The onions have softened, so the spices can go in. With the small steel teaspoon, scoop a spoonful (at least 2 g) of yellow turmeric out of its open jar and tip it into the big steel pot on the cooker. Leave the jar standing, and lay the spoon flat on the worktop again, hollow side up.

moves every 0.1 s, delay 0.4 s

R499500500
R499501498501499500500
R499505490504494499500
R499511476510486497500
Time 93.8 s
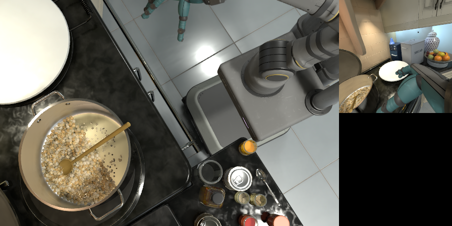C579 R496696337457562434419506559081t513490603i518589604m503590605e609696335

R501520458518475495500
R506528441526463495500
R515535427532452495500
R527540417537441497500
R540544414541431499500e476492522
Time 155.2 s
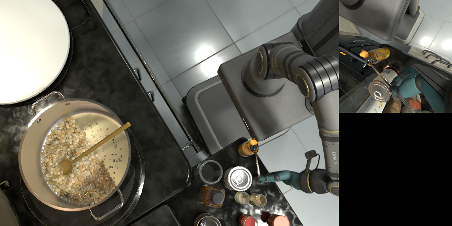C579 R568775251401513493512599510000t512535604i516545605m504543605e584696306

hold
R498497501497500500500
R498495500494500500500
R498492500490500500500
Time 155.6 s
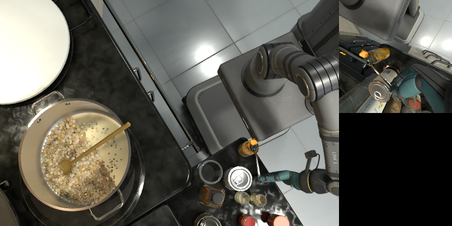C579 R568775251401513493512599510000t512535604i516545605m504544605e584696306

R498489500486500501500
R497488501483501501500t499517492m500493496
R497487502482501501500
R497487504482502501500
R497488504482502501500
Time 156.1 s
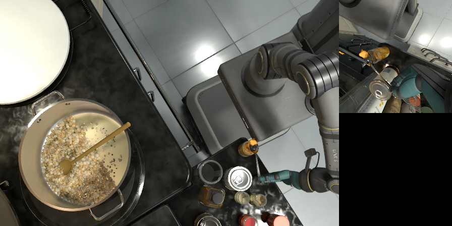C579 R568773251401512492512599504000t512535604i516545605m504544605e583695308

R496489505481503501500
R496490506481503501500
R496491507482504501500
R496491508482505501500
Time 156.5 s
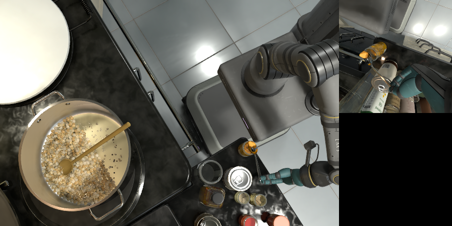C579 R567769252401509491510598484000t512535604i516545605m504543605e583693314

R496492509482505500500
R495493509482506500500
R495494510482506500500
R495495510483507501500
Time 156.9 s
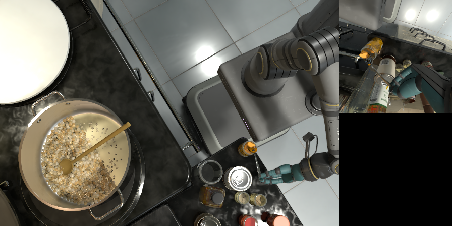C579 R567766253400506493508592462000t512535604i516545605m503543605e583691320

R495496511483507501500
R496497511483508501500
R496499511483508501500
R496501511483509501500
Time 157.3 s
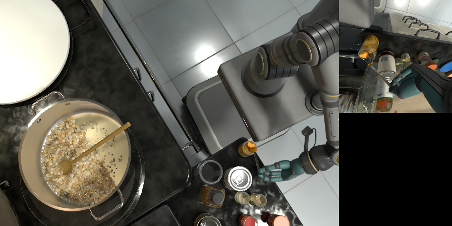C579 R565763257400504498505582443000t512535604i516545605m503543605e582690325

R495503512484509501500
R495505512484510501500
R496507513484509501500
R497510512485508501500
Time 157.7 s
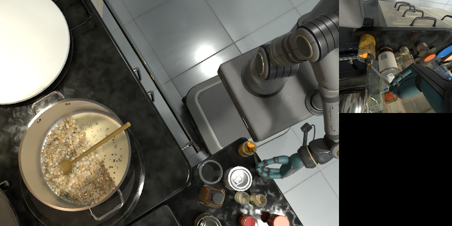C579 R564762260400504507498569428000t512535604i516545605m503543605e582689327

R498513510488506501500
R498514507492504501500
R499513504495502500500
R499512503497501500500
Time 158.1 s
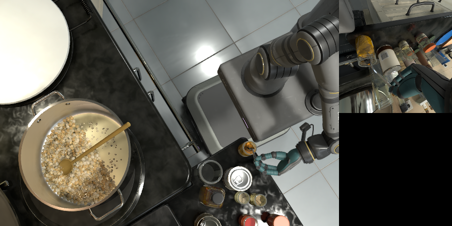C579 R563764265401504517488554417000t512535604i516545605m503543605e583690325

R499510502
R498507501
R499504501
hold
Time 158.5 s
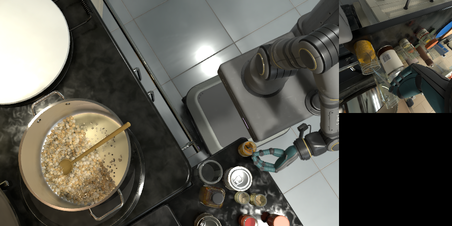C579 R563768267403505522483543412000t512535604i516545605m503543605e584691320

hold
hold
hold
hold
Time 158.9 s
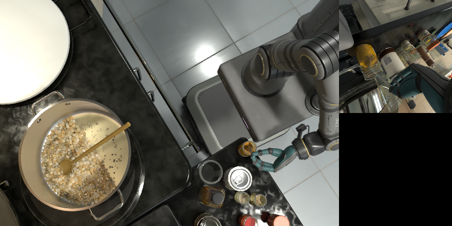C579 R563771268403506522482542411000t511535604i516545605m503544605e585692317

hold
hold
hold
hold
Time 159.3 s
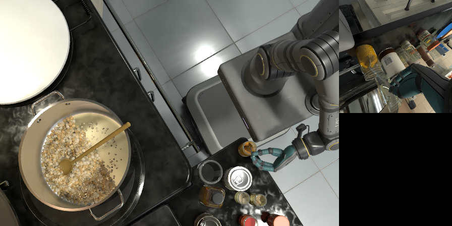C579 R563771268403506522482542411000t511535604i516545605m503544605e585692317

hold
hold
hold
hold
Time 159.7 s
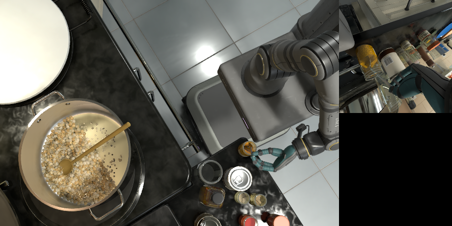C579 R563771268403506522483542411000t511535604i516545605m503544605e585692317

R498496501498501500500
R498492501496501500500
R498486502493502501500
R498482503491502502500
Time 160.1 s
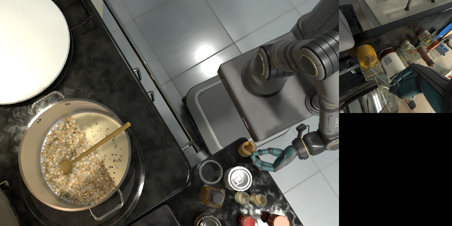C579 R563771268403506522482542411000t511535604i516545605m503544605e585692317

R498480504488503502500
R497482504487504502500
R497493502488504501500
R497505501491504501500
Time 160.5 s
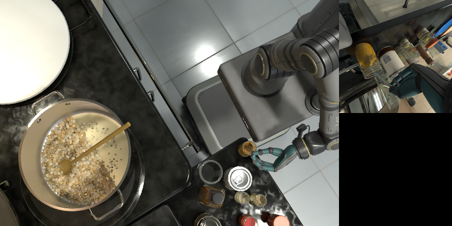C579 R563769268403506523481539410000t511535604i516545605m503544605e585691319

R498514500496502501500
R498517499500500500500
R499516498505498499500
R499514497509496499500t501517493e505502493
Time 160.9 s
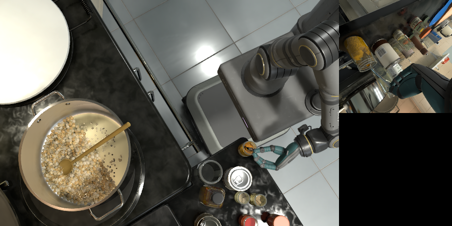C579 R562764269404507526477525406000t511535604i516545605m503544605e584690322

R499510496512495498500
R499508495514494498500
R499506495516494498500
R500505496516494499500
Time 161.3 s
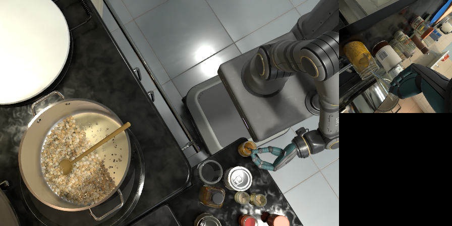C579 R562769269404508527476523406000t511535603i516545604m503544605e585692316

R500504496515494499500
R501503497513494498500
R501501497511495498500
R501500499508496499500
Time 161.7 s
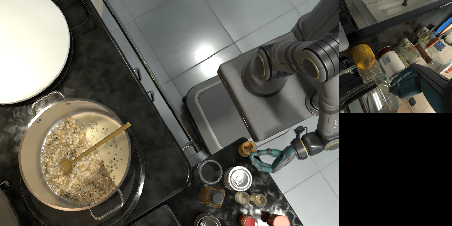C579 R562772267402506521482538409000t511535604i516544604m503544605e586692316

R500500499
R499500500502498500500
hold
hold
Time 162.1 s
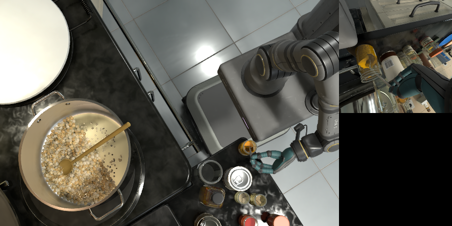C579 R563773266401504516489553416000t511535604i516545604m503544605e585692317

hold
hold
hold
hold
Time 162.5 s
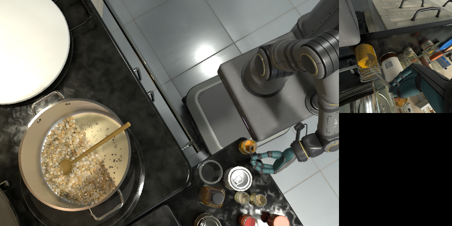C579 R563773265401503513491556418000t511535604i516544604m503544605e585691318

hold
Rt502518492i501489495
hold
hold
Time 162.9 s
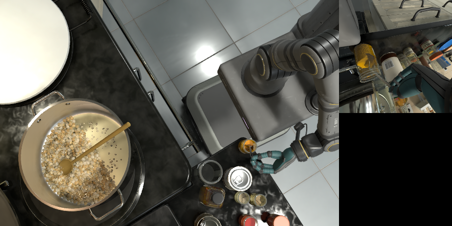C579 R563773265401504513491556418000t511535604i516544604m503544605e585691318

hold
hold
hold
R499498501
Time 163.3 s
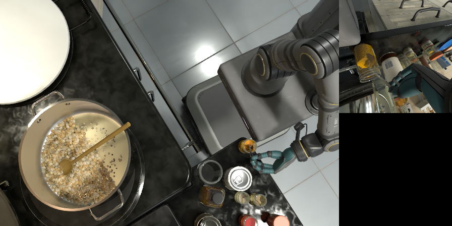C579 R563773265401504513491556418000t512535604i518544604m503544605e585691318

R499496501
R500494501501498499500
R501492499502496499500
R501492496507494499500
